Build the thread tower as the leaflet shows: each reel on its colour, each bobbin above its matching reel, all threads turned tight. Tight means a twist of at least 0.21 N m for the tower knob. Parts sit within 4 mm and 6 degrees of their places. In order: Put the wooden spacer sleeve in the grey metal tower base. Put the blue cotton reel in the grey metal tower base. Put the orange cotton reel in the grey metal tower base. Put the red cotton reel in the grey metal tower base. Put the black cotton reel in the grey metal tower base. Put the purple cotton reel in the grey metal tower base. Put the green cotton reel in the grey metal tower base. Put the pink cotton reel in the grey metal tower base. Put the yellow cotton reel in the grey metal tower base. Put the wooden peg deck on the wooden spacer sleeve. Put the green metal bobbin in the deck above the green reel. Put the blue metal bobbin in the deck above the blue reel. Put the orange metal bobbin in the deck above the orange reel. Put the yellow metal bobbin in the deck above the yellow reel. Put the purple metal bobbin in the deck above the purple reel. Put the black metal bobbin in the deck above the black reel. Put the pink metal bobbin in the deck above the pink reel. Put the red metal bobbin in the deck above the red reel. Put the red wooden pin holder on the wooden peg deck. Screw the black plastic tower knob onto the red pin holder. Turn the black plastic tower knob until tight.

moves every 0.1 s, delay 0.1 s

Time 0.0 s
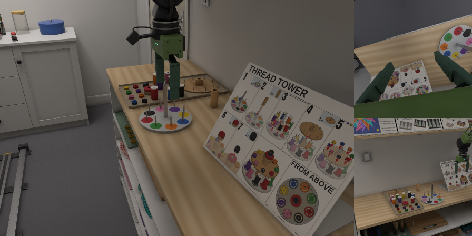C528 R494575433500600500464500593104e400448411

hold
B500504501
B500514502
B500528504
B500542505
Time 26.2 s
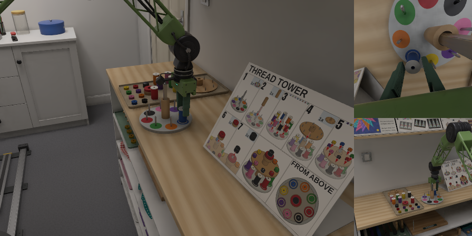C528 R506624489500600500460500592044e423483467

R500499500
R500493500
R499485501
R498478505
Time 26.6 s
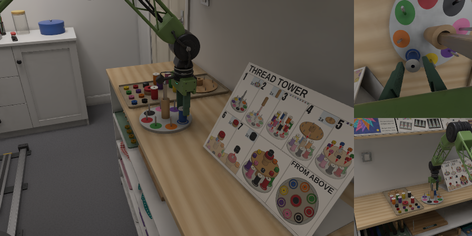C528 R506621489500600500460500592044e422482467

R496476512
R492483526
R487492539
R485499548
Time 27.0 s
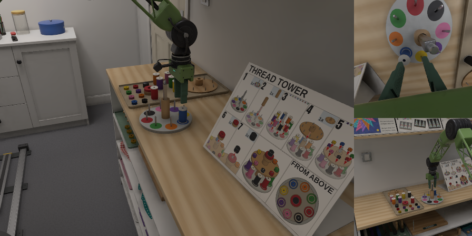C528 R502614500500600500460500592044e417478472

R483500550
R483501551
R483501551
R483500550
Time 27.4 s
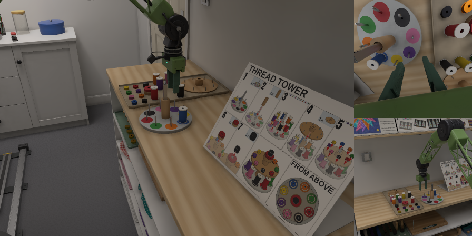C528 R495614522500600500461500592044e412479485

R483500550
R483501551
R483501551
R484500551
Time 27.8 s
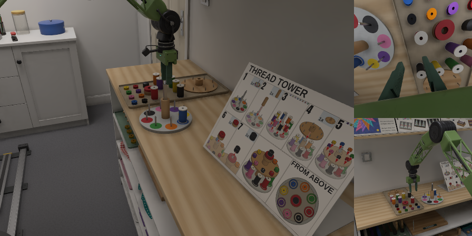C528 R487614544500600500460500592044e408481498

R484500551
R483500551
R483501550
R484500549
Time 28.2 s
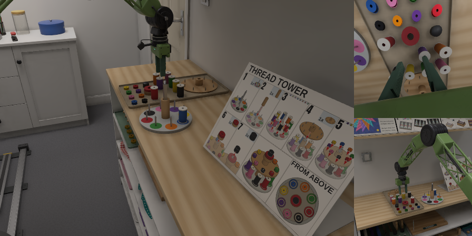C528 R480614566500600500460500592044e403485511

R485501545
R489503533
R494506521
R497507509
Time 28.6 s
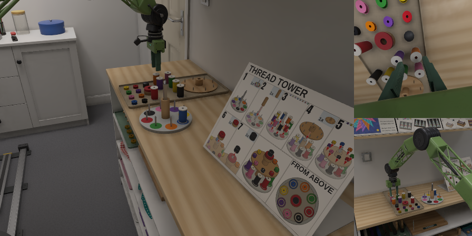C528 R475616581500600500461500592044e401489520

R498505503
hold
hold
R500500500
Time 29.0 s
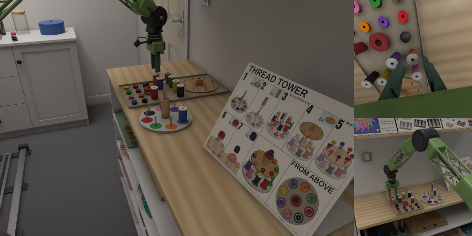C528 R475617582500600500460500592044e401490521

hold
R500501500
R500505500
R501511499
R501517499
R500519500
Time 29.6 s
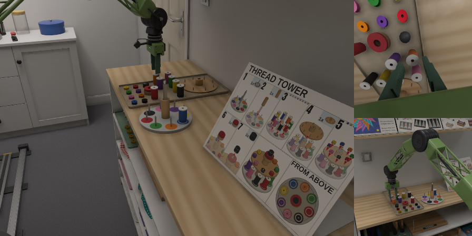C528 R475620582500600500460500592044e402492521

R500516500
R500510500
hold
hold
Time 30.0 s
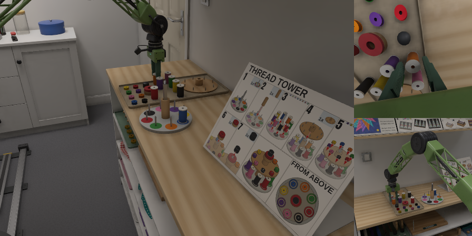C528 R475626582500600500460500592044e404494523

R500500500500500500460
R500500500500500500460
R500500500500500500460
R500500500500500500463
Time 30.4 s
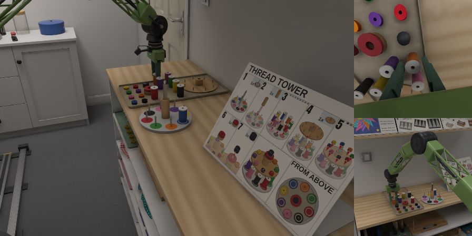C528 R475626582500600500460500592032e404494523

hold
hold
R500499500
R500493500
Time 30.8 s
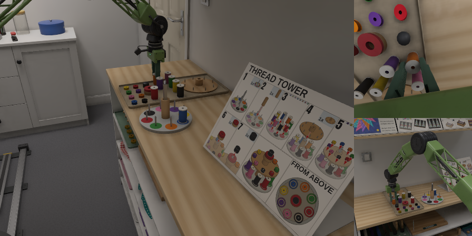C528 R475626582500600500460500592031e404494523

R500484500
R501471498
R502462495
R505464489
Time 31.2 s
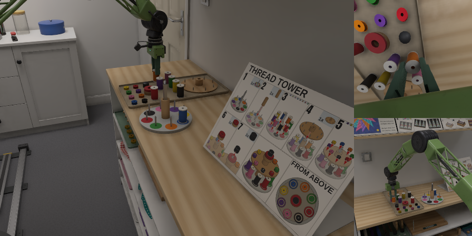C528 R476617581500600500460500592031e401488519

R509473483
R514487473
R519495464
R521499457
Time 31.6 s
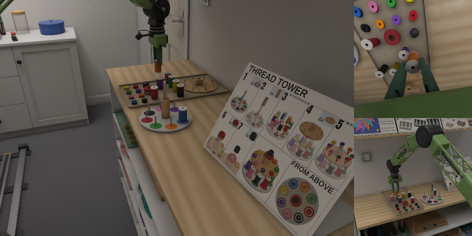C528 R480608572500600500460500592031e402484511

R522500453
R522500452
R521500452
R519500451
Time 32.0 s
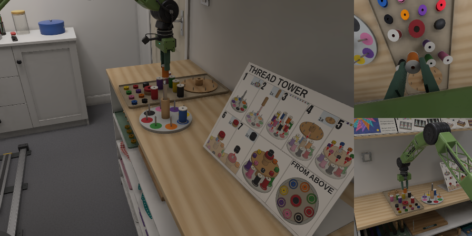C528 R490608551500600500460500592031e408481499

R518499451
R517499451
R515500450
R513500449
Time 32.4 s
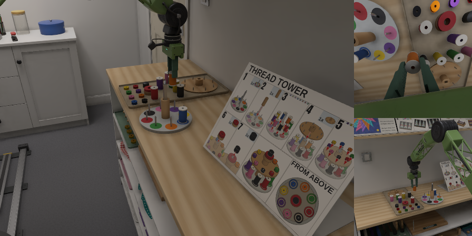C528 R497607530500600500460500592031e412479487

R512500449
R509499449
R505499448
R500499448
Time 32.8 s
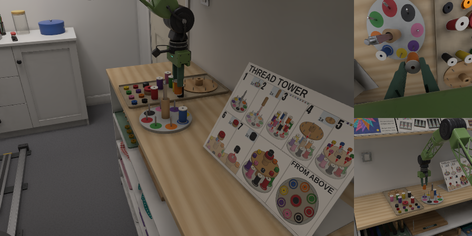C528 R502607508500600500460500592031e414476474

R495500449
R489501453
R485501459
R486505472
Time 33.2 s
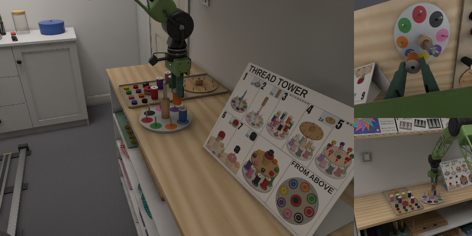C528 R499607486500600500460500592031e412470462

R491511485
R496511494
R498506498
R500502500
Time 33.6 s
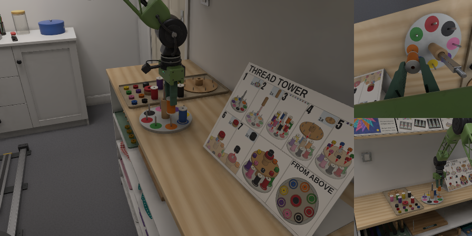C528 R495611480500600500460500592031e412470460

hold
R500501500
hold
hold
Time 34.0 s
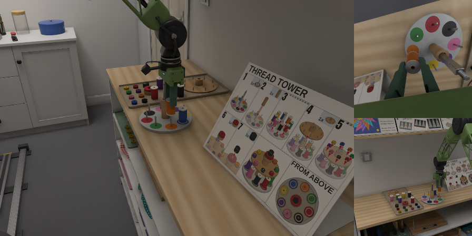C528 R495612480500600500460500592031e412470461

hold
R500504500
R500508500
R500509500
R500507500
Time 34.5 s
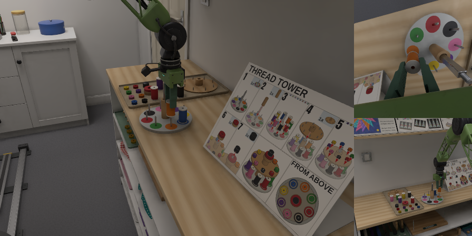C528 R495614480500600500460500592031e414472461

R500510500
R500515500
R500518500
R500517500
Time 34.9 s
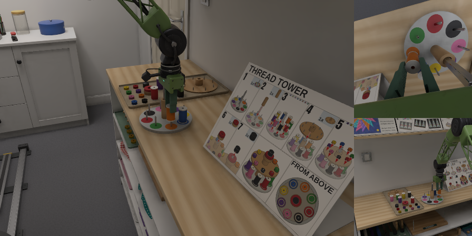C528 R495619480500600500460500592031e416475462

R500514500
R500509500
hold
hold
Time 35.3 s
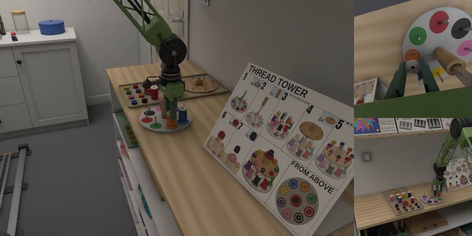C528 R495624480500600500460500592031e418477462

R500500500500500500513
hold
hold
hold
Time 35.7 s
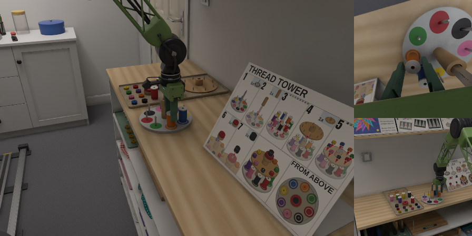C528 R495624480500600500460500592044e418477462

R500499500
R500493500
R499486500
R496477501
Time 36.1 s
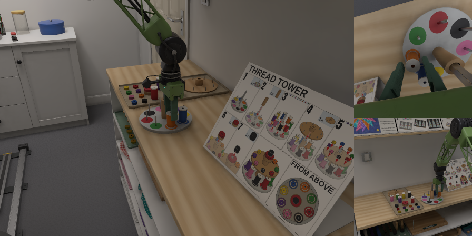C528 R495621480500600500460500592044e417475462

R491473504
R479477511
R470485519
R467493528
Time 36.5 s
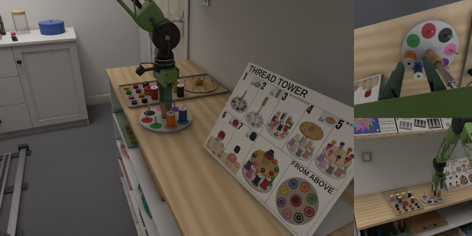C528 R487612485500600500460500592044e408467463

R469498535
R474501543
R480501548
R487502551
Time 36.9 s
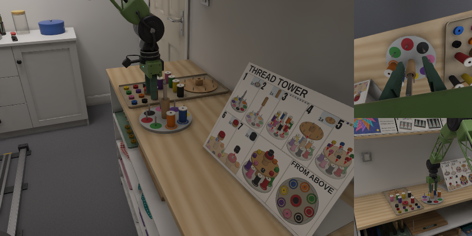C528 R475612503500600500460500592044e401464474

R493502552
R498502552
R502501552
R504503551
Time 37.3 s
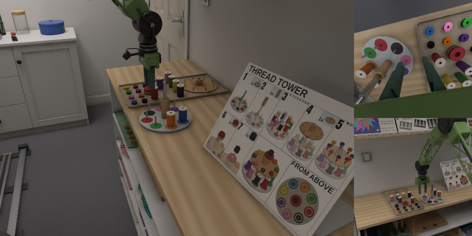C528 R474612525500600500461500592044e400469487

R505506547
R505509534
R504511520
R502508509
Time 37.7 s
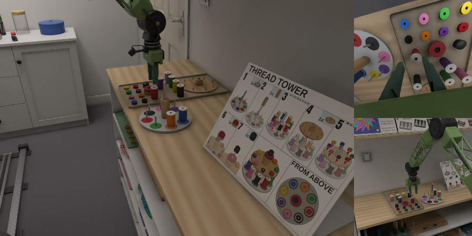C528 R476616541500600500461500592044e402475497

R500506503
hold
hold
hold
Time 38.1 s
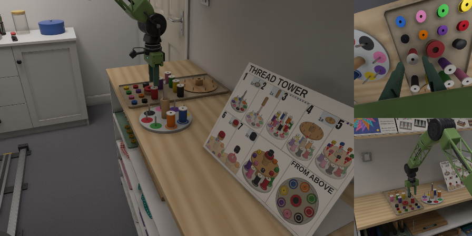C528 R476617541500600500460500592044e403476498

hold
hold
R500500499
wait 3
R500506499
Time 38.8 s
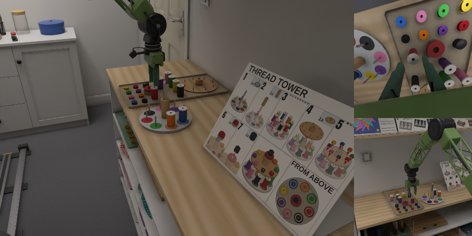C528 R476617541500600500460500592044e403476497

R500512499
R500517500
R500518500
R500515500
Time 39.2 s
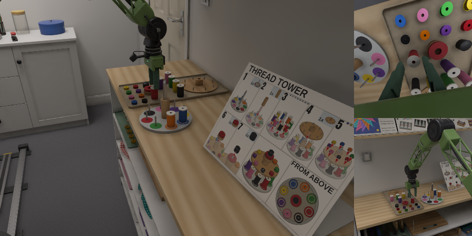C528 R476623541500600500460500592044e406479499

R500510500
hold
R500501500
R500500500500500500460
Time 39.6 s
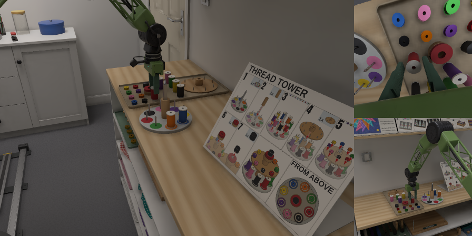C528 R476626541500600500460500592044e407480500

R500500500500500500460
R500500500500500500460
hold
hold
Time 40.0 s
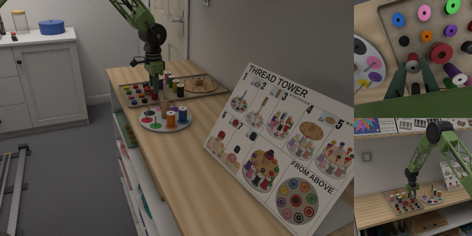C528 R476626541500600500460500592031e407480500

hold
R500499500
R500493498
R500486493
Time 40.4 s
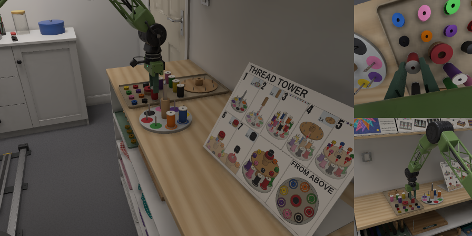C528 R476626541500600500460500592030e406480499

R499480478
R497478464
R496479453
R496482448
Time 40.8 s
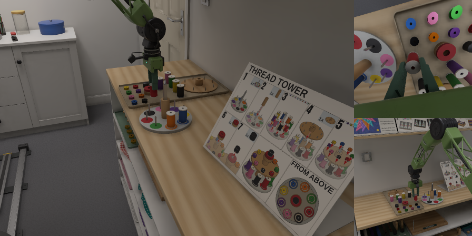C528 R475617529500600500460500592030e403471489

R497485446
R497486446
R496489448
R496491451
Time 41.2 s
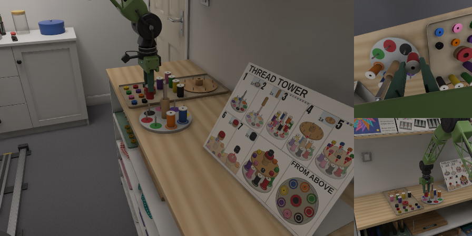C528 R474611506500600500460500592030e400463474

R497497462
R499503475
R500506489
R500505496
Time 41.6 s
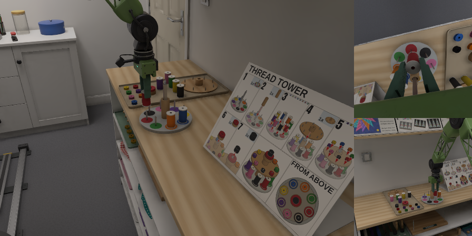C528 R473610492500600500460500592030e400461467

R500503500
hold
hold
R499504500
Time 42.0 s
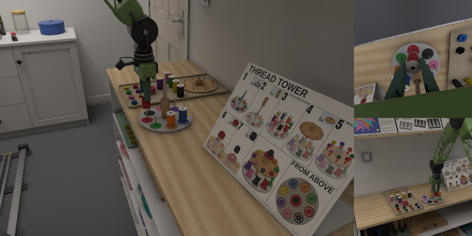C528 R473612491500600500460500592030e400462467

R499508500
R500509500
R500508500
R500511500
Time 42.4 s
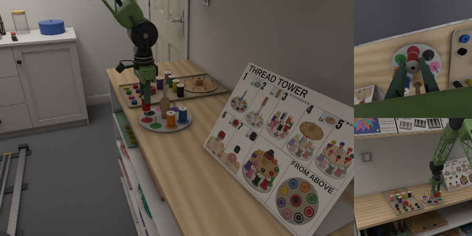C528 R472615491500600500460500592030e402463468

R500515500
R500518500
R500518500
R500513500
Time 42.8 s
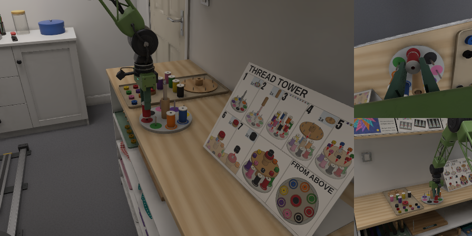C528 R473622491500600500460500592030e406467469

R500508500
R500504500
hold
hold
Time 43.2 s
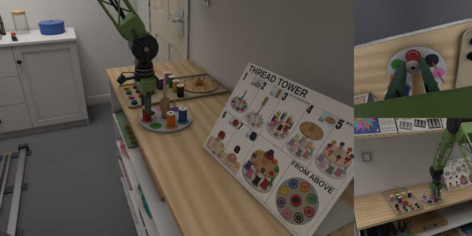C528 R473624491500600500460500592030e407468470

R500500500500500500513
hold
hold
hold
